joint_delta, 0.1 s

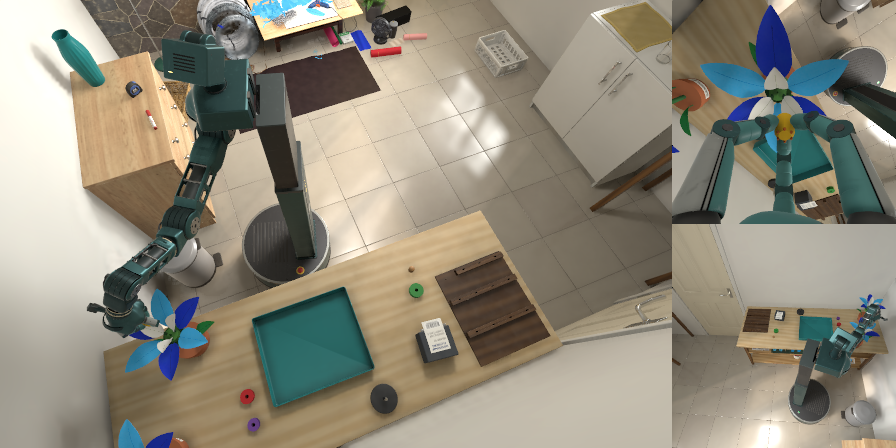R joints -73 78 50 -18 -91 -158, 300 594 393, 0 0 -100, -72 -69 0, 17, tips 0 -16 151, 15 9 151, -15 9 151. Torso joints 683. Base. Camera -257 805 1478, -2 -40 -92, -100 8 -1

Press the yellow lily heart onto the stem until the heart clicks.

R508495511501494496485t500522487i471487480m529485480 B500500501
